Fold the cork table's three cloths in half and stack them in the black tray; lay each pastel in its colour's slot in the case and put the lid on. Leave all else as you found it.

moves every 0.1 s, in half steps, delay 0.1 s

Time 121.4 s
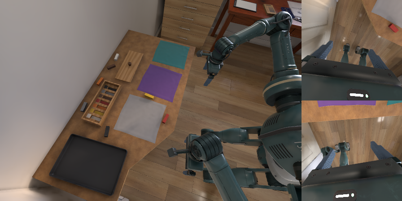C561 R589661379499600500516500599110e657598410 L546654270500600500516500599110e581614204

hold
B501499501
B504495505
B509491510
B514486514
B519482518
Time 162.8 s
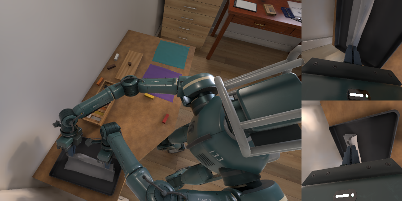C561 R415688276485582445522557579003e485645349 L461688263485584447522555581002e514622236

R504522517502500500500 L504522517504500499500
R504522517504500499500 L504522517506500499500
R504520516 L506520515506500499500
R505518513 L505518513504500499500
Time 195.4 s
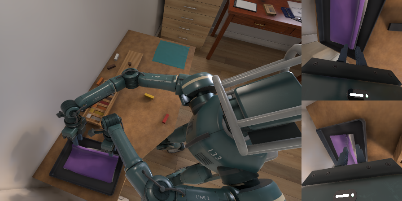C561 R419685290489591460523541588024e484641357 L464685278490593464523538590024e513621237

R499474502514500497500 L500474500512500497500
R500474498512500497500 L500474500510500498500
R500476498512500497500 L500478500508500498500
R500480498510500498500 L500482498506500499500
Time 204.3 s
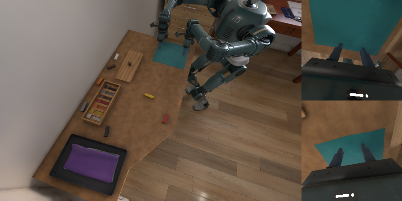C561 R531692475500600500530500595055e559639545 L576692461500600500530500595055e592624388

hold
hold
R499504496 L499506496
R499510494 L499512494
R500518490 L498518490
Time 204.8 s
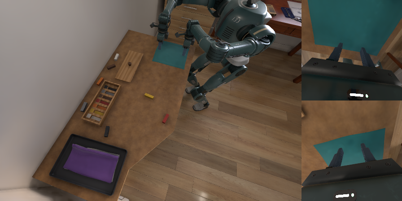C561 R530692475500600500530500595055e559640544 L576693461500600500530500595055e592625388

R500522490 L499522488
R497524488500502502500 L501526487e502504493
R497522488 L499524488e502504493
R500518490 L498518490500502502500
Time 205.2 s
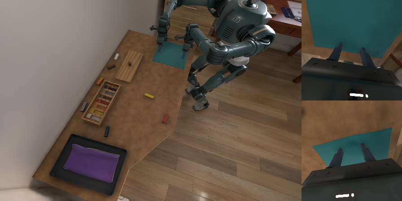C561 R530697473500600500531500595055e559642542 L576697458500600500530500595055e592626386

R501514494 L500514492
L501508496
hold
hold
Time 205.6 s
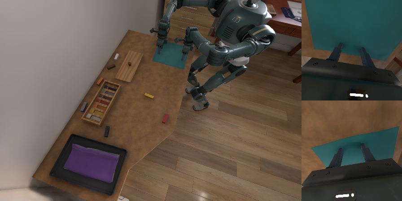C561 R530699472500600500531500595055e559643541 L575700457500600500531500595055e593628385

hold
R498502500 L500502500
R500506500 L500504500
R500508500 L500506500
R500508498 L500508500
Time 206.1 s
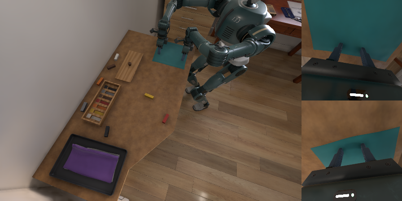C561 R530700472499600500531500595055e559643541 L575701457500600500531500595055e593628385

R500510500 L500508500
L500510500
hold
hold
L500508500
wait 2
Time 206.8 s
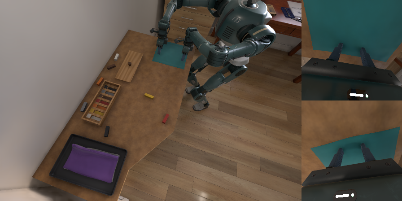C561 R530700472499600500531500595055e559643541 L575701457500600500531500595055e593628385

hold
R500510500500500498495 L500508500500500500495
hold
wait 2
R500508500500500500494 L500506500498500499494
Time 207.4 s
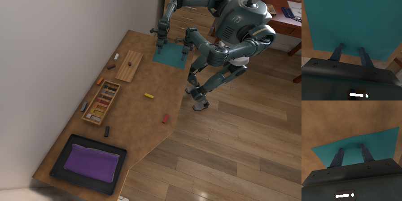C561 R530700472500600500531501595050e559643541 L576701457499600501531500595050e592628385

L500508500
R500510500
hold
R500510500502500500495 L498508499500500500495
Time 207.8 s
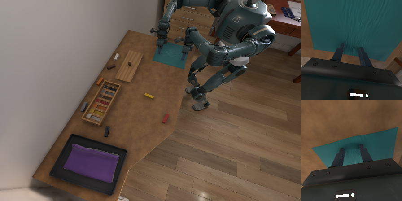C561 R530700471499600500531501595045e559643541 L576701457500600500531500595045e592628386

hold
hold
R500510500500500498500
hold
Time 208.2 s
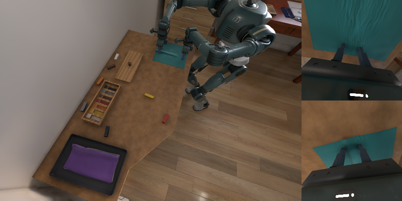C561 R530700471499600500531501595041e559643541 L576701457500600500531500595040e592628386

hold
R500510500500500500494 L499508496498500500495
hold
hold
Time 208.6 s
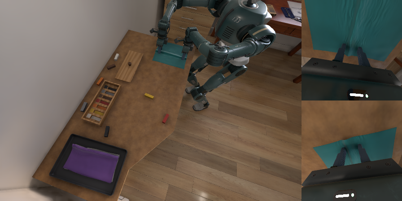C561 R530700471499600499531501595035e559643541 L576701457500600500531500595036e592628386

L500508498500500500500
R500510500502500500495 L500508498500500500494
hold
hold
